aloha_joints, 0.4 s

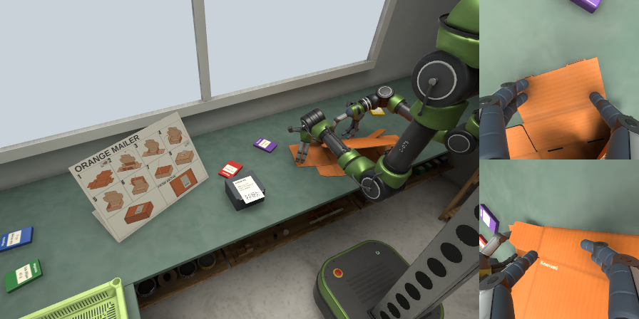R joints -9 4 93 65 -73 106, 516 9 870, 9 47 -88, -20 -85 -48, 74, tips 0 -42 145, 12 41 147, -12 57 146. L joints 2 -1 100 24 -68 134, 519 208 819, 4 7 -100, 78 -63 -1, 94, tips 0 56 146, 12 -54 147, -12 -56 146. Torso joints 656. Base. Camera -245 877 1685, 66 -31 -68, -42 -91 0
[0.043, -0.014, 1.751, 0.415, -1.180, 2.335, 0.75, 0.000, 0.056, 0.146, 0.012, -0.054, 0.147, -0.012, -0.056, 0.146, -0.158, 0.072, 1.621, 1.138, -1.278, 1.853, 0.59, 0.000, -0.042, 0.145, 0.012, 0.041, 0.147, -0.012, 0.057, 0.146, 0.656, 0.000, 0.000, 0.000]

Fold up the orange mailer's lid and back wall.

[0.040, -0.021, 1.719, 0.408, -1.145, 2.330, 0.63, 0.000, 0.047, 0.147, 0.012, -0.055, 0.147, -0.012, -0.037, 0.148, 0.032, 0.119, 1.598, 1.423, -1.474, 1.936, 0.60, 0.000, -0.042, 0.145, 0.012, 0.040, 0.147, -0.012, 0.059, 0.146, 0.655, 0.000, 0.000, 0.000]
